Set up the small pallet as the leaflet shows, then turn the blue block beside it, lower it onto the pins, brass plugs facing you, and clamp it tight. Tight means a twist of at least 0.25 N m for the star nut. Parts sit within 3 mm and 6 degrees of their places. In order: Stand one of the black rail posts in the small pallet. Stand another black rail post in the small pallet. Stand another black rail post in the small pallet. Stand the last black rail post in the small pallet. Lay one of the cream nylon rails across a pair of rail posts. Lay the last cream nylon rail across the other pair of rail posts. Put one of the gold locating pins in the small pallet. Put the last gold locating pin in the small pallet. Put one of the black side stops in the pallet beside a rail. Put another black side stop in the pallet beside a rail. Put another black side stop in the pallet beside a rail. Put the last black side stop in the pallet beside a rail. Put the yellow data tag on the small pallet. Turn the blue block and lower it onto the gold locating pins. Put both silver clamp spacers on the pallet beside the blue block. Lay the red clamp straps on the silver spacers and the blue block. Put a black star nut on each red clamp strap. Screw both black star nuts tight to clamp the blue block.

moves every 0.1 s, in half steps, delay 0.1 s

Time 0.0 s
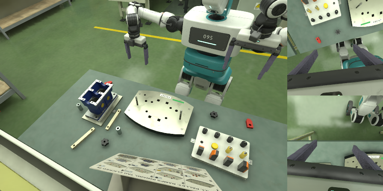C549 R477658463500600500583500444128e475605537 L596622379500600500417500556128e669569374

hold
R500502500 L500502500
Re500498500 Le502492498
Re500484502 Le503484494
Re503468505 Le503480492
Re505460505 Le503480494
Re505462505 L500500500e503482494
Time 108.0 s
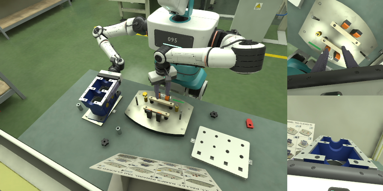C549 R430644373468502405405500532110e417626502 L513665387499600501406499467047e571577347

R584462461496468501500 L579496428
R583468471498468502500 L579496428498500498500
R581472481498466502500 L579494430e607512503
R580476489498466502500 L579494430e603514513
R577480499500468500500e495492491 L579496430e601522516
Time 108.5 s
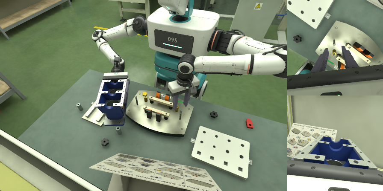C549 R452639363499500400400500501110e416629496 L535664367499600501406499467047e603581344

R576480503500466500500e497492493 L579496430e594526521
R574480506498466502500e499498496 L577494430e587528527
R569486512498468502500e499502496 L577494428498500498503e579528529
R566488516500470500500e503508492 L577496428e572528532
R564484515500468500500e505516495 L579498428e564530533
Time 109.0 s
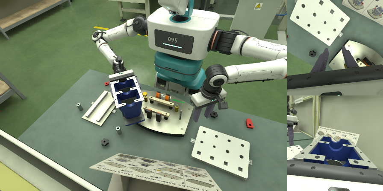C549 R473638365532501405405500468110e416630495 L556663347499600501406500467048e629589351

R566484517498468502500e507524493 L579502428e554530532
R562486519498470502500e509532491 L570508435e540526528
R561486523498470500500e512534488 L551514451e526518518
R569490526502462502500e511534481 L533516470
R565492525502466498500e508526475 L516510488
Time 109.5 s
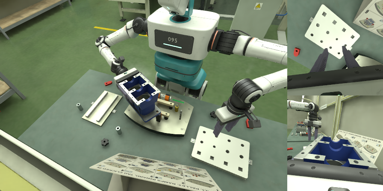C549 R491638370561501421421500439110e419639493 L573665331500600501406500467050e643597359

R554482520496472499500e504518474
R557488524498468500500e503514466
R555486526500468500500e503512462
R553488526500468500500e502510460
R547488525498472500500e503508462
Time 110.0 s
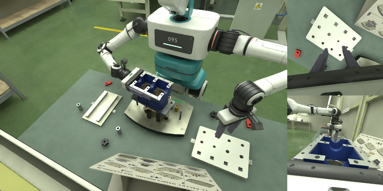C549 R507638376583500444444501417110e422646484 L574666330500600500406500467050e643597359

R536488519498480502500e504506470
R523488511500488502500e501502480
R509490505e497498490
Re496496497
R500488502500500500500
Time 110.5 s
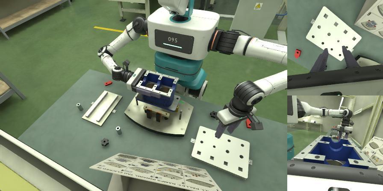C549 R514638379590500456456500410110e423649477 L574666330500600500406500467050e643597359

hold
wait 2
R502488500
R502486500 L502498502
R502486502
hold
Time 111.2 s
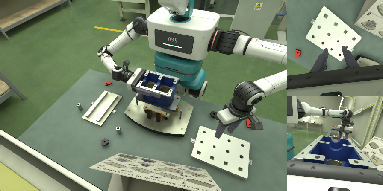C549 R514637379590500456456500410110e423649477 L574666330500600500406500467050e643597359

L500498502
hold
R498496502
R495502503
R495514505
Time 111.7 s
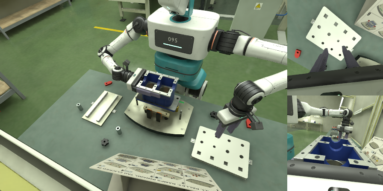C549 R514638380590500456456500410110e423649477 L574666330500600500406500467050e643597359

R497526504
R500528502500498500500
R502520502
R502512502
R502512502
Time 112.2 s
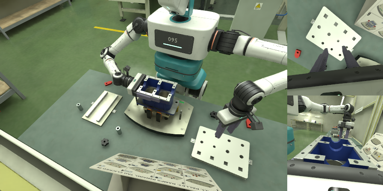C549 R513647380590500457457500410110e426653479 L574666330500600500406500467050e643597359

R500510502
R500518502e503504505
R499526504e505508507
R501532506e507510509
R501526506e505506509
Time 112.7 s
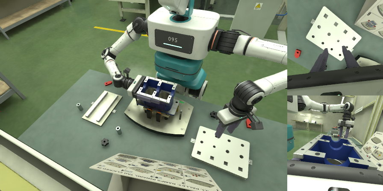C549 R513650379590499456456500410109e427654479 L574666330500600500406500467050e643597359

R498518512e501500508
R496516512e499500508
Re499500508
hold
hold
R496510514
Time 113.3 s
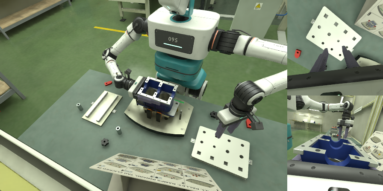C549 R514651379590499456456500410108e428655479 L574666330500600500406500467050e643597359

R496504514
R496494514
R496482512
R497472510
R499464508
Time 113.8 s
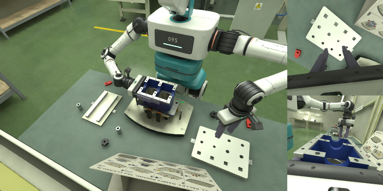C549 R513650380590501457457499410108e426654479 L574666330500600500406500467050e643597359

R501460504e486482496
R502460500e487482494
R500466500e491486495
R500474502e494490497
R502482502e494494499
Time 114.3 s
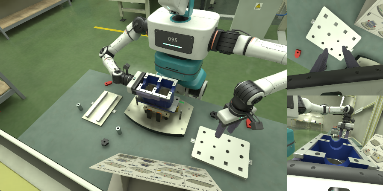C549 R513643380590501457457500410108e424651479 L574666330500600500406500467050e643597359

Re496496499
R500488500
hold
hold
R502490500498502500500
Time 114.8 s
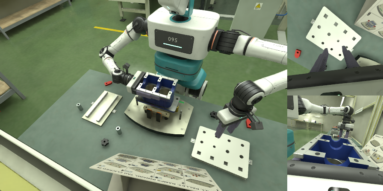C549 R513643380590500457457500410108e424651478 L574666330500600500406500467050e643597359

R502494500496502501500
R504500501495500503500
R502504498495500503500
R502504500
R502504502
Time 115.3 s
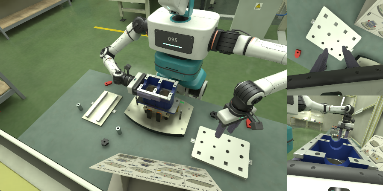C549 R514645379590500456456495410108e425652478 L574666330500600500406500467050e643597359

hold
hold
R500488500
hold
hold
R500494502498500500500
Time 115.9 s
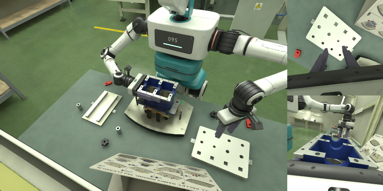C549 R514647379590501456456495410108e426653479 L574666330500600500406500467050e643597359

R500500502
R500506502
R502508502
R502510502
R500510502
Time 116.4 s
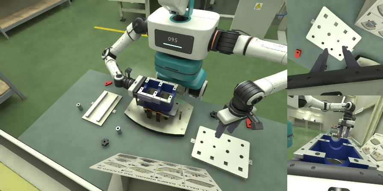C549 R514651379590500456456495410108e427655480 L574666330500600500406500467050e643597359

R500508502
R500504502e500502498
R500504502e500500498
hold
hold
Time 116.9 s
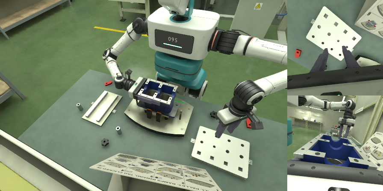C549 R514653379590500456456495410108e428656480 L574666330500600500406500467050e643597359

hold
R500492500
hold
hold
hold
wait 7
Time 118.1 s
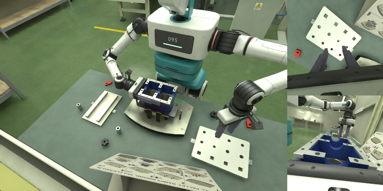C549 R514653379590500456456495410108e428656480 L574666330500600500406500467050e643597359

hold
hold
R500500502500500500520
hold
hold
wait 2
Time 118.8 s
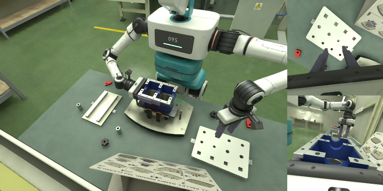C549 R514653379590499456456495410116e428656480 L574666330500600500406500467050e643597359

hold
R491506505
R474510514
R448512525
R424508538
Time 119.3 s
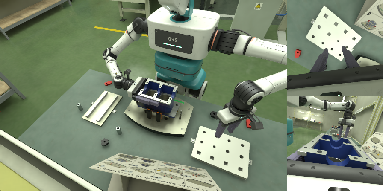C549 R511653381590500456456495410128e428656482 L574666330500600500406500467050e643597359

R409500544 L490500503500498500500
R405498545498498500500 L469502506502494500500
R413498542 L440506512504490503500
R433498533 L404508519504482503500
R453496516500502498500 L380510523504478503500
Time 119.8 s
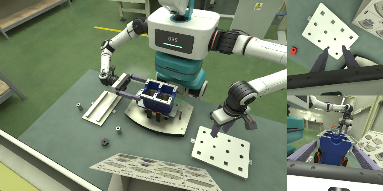C549 R488654392590500456456494410128e424647496 L567667332499600501407500463050e638595355

R467492493502508498500 L369512526506478503500e390472448
R470488471506514499500 L369512526505476505500e387472460
R462486456508522497500 L369512524505476505500
R447490444511532493500e495486505 L369512524505476505500
R433500432515542492500e495486507 L367512526505476507500
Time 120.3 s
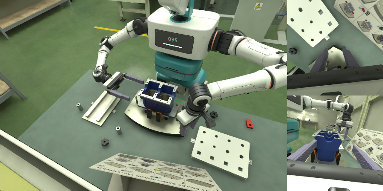C549 R477651389585500447447498415128e423644499 L532670339497600506417501444050e608588343

R420512420520548491487e497492504 L367510526503476507500
R413524415520552491500e499500496 L367512524503476507500
R409532414519554493474 L367512524503476508500
R407536416517554496500 L368512522503476508500
R404538424514552504487 L368510522503476507500
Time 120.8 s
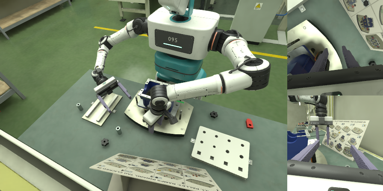C549 R455656367554506416416516448102e422642498 L496674346491599509432501426050e575591342

R400542433512546514500 L368512522503476507500
R401540445513534524487 L368514522501476508500
R406534462513522534500 L370518520501476508500
R410532479516508541487 L389522516501480508500
R414530496520494545500 L426526512499486506500
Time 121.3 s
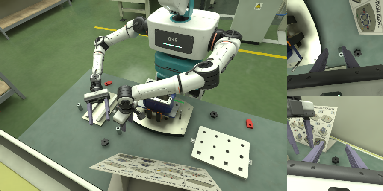C549 R431665351521520404402508481076e417636489 L463677352485598510449501414050e544600355

R418528509525484550487 L459522502
R426526522533476549500e483438475 L484510496
R432522535538474546500 L497502495500498502500
R437518548540474542500 L500500498500498502500
R440516556543472538500
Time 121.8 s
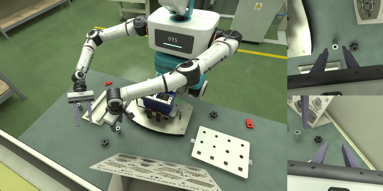C549 R407673354517553417413468463050e412621482 L449682355482598509457500410050e534605364

R442514565546472535500
R449516574548474531500 L500500498
R454518582552474530500
R457520589553474526500
R461520589551476521500
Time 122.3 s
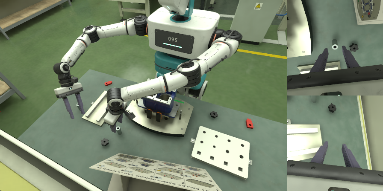C549 R393677371512584447436466431050e411612476 L449682355481598509457500410050e535605363

R466518586548480517500
R471516577541486512500e501482476
R479512562533490509500
R485508546525492508500
R492506531518494505500
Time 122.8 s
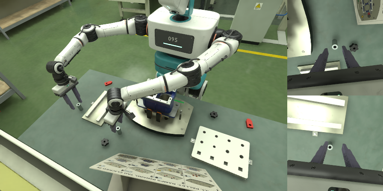C549 R382681396502600492454494411050e411607469 L449682355481598509457500410050e535605363

R496504514
hold
hold
hold
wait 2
R500502500 L498500498
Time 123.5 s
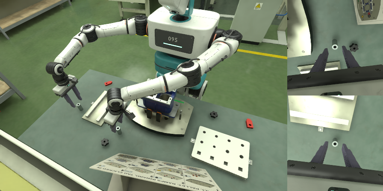C549 R381682400500600500457500410050e411607468 L449682355481598509457500410050e535605363

hold
R500502500
hold
hold
R500516500 L500518500
R500532500 L500534500
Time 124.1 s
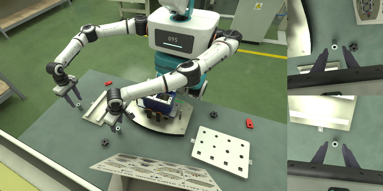C549 R381683400500600500457500410050e411607468 L449682354481598509457500410050e534605364

R500540500 L500538500
R500534500500500500460 L500534500500500500460
R500520500500500500460 L500520500500500500460
R498506500500500500460 L500506500500500500460
R500500500 L500500500500500500462
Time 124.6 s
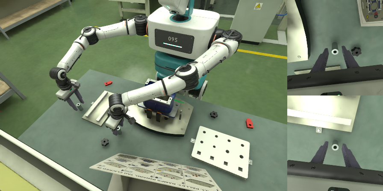C549 R381691400501600500457500410050e412610467 L449690354481598509457500410038e534610365

R500500500500500500471
R500500500
R500498500 L502498500
R506482501 L502478500
R516462498 L500452498
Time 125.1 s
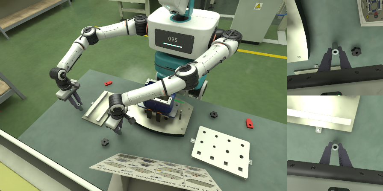C549 R381691400501600500457500410022e412610467 L449690355481598509456500410023e534610364

R551446497 L500414500
R585440496 L500384500
R606444495 L500368500
R614450494 L504368503
R618456495e501476504 L516376504
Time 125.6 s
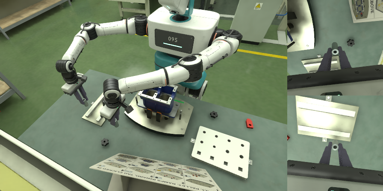C549 R398678399500600500457499410022e411605473 L449665354481598509457500410023e535597364

R618460495 L536390505e536432487
R608464495 L562424507e568436461
R598466496 L583456510e590448446
R596470493 L599474514e602458448
R606464493 L615476516
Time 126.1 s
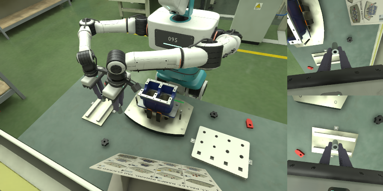C549 R428667397500600500457500410022e411599471 L461641356481598508457499410023e549580357

R616462494 L627478518
R620460495 L631480519
R618464495 L631482519
R616470494 L631482519
R602482494 L631482519
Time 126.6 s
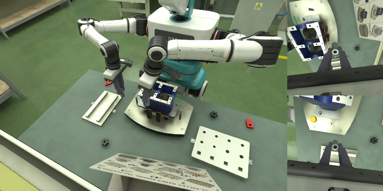C549 R459657395500600500457500410022e415593457 L495634361480598508457499410023e583573347

R567504497 L631484517e622504509
R533516499 L625498518
R510512499 L607526517
R502502498 L577560511
L540598504
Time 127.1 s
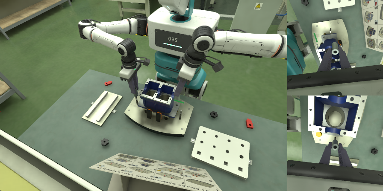C549 R475657395500600500457500410022e419592446 L526632365480598509457499410023e616576349

L510610501e508538489
L500586502
L500550502
L502520500
hold
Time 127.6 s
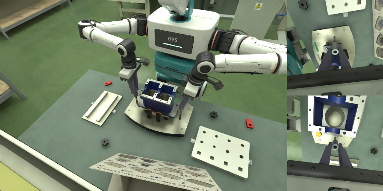C549 R475657394501600500457500410022e420592446 L534655366481598509456500410023e620586347

hold
R500508502 L498508500
R498518502 L498518500
R498526500 L498526500
R500532500 L500532500
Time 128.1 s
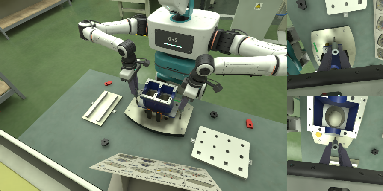C549 R475659395501600500457500410022e419593446 L534658366481598509457500410023e620587347

R502548500 L500548500
R500562500 L500562500
R500564500 L500564500e493520493
R500554500 L500554500e493514495
R500538500 L500538500
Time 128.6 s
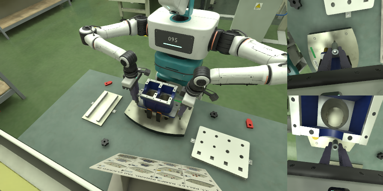C549 R474674395501600500457501410022e419600445 L534673366481598510456500410023e618592345

R500524500 L500522500
R500512500 L500510498
L500502500
hold
hold
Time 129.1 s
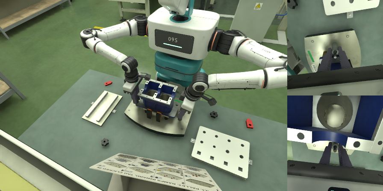C549 R474680395501600500457500410022e419603444 L534679366481598509457500410023e617594344

R500502500500500500514 L500502500500500500513
hold
hold
hold
hold
hold
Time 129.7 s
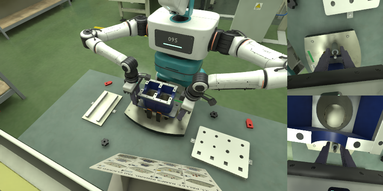C549 R474680394501600500457500410036e419603444 L534679366481598509457500410036e618595344

R500488500 L500488500
R500468500e497478506 L500468500
R481460520500492500504e488474531 L514448498500506500500
R450470552500480500500e469488576 L541434498500518500500
R427488576500470500511e459502615 L571448496500532500509
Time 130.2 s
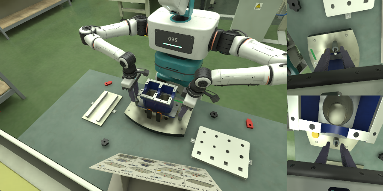C549 R473675396501600500459500409036e418600447 L535673365481598509455500411036e620592346

R417508589500464500500e467510635 L604486495500544498500
R414522591502462500500 L624518491500552498512
R415528589502462502500 L631530490500554498500
R414530591502464502503 L630534492500554498513
R412532593502464500500 L630536492500554498500
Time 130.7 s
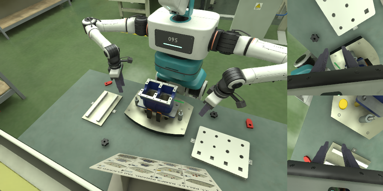C549 R449677422501600499494499400050e411603484 L566670363486598517420499440049e647601362

R412532591502462500504 L631536490501554496500
R412532591502462502500 L631536490499554496500
R415534589502464502500 L631536490498554498505e537540592
R417538587502466502500e551508584 L631538488498554498500e526534585
R431538571502470502500e542508561 L627542488499552496500e520526576
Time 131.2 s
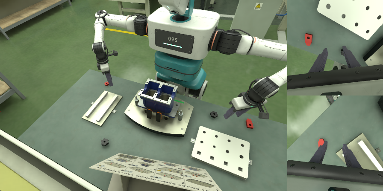C549 R425686447501600499529499404054e422608519 L601680360495598521401498487054e664614389

R455536546502480502500 L625544489499552496500e514516569
R475526523502490502500 L602546492501542496500e509504548
R491512509 L563544495501524496500e505496523
R498502502 L529532496499512496500e501498506
L510514497
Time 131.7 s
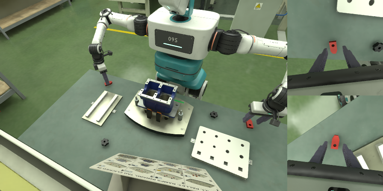C549 R416693456501600500541500409054e428609528 L626691358503598521402499522054e667618405

hold
hold
L500500500500500500500
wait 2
R500512500 L502514500
R500524500 L502526500500502500500
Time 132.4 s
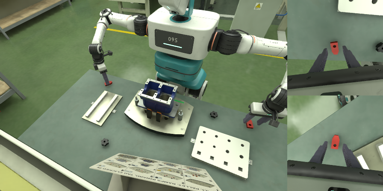C549 R416693456500600500541500409054e428609528 L627693358505598520403500523054e668618405

R500528500 L500528500
R500526500500500500460 L500526500500500500460
R500516500500500500460 L500516502500500500460
R500504500500500502460 L500504500500500500460
R500500500500500502460
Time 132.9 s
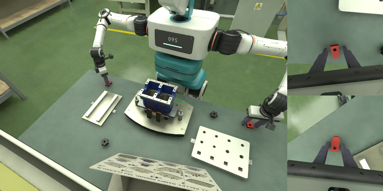C549 R416699456500600500541500409031e427609526 L627699358505598520403500524044e667617403

R500500500500500500490 L500500500500500500467
R500500500500500500490
R502496500500500500490 L500498500
R505478495500502500500 L494482501500498500500
R512458486500506500500 L484462502500492500500e500506502
R538444459500518500500 L449448505500478500500e496506483
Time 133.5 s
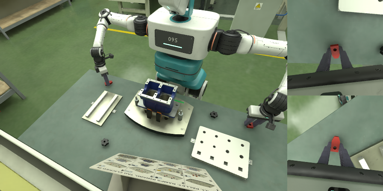C549 R417698456500600500541500409028e427609526 L627698358505598520403500524028e667617403

R566436431500528500500 L412440508500464500500e492500458
R581440417500532500500 L392444509500456500500e486492439
R585446413498534498500 L383450510502452502500e482482429
R585450411498536498500 L379454511502450502500e473474417
R588452409500538498500 L377458511502450502500
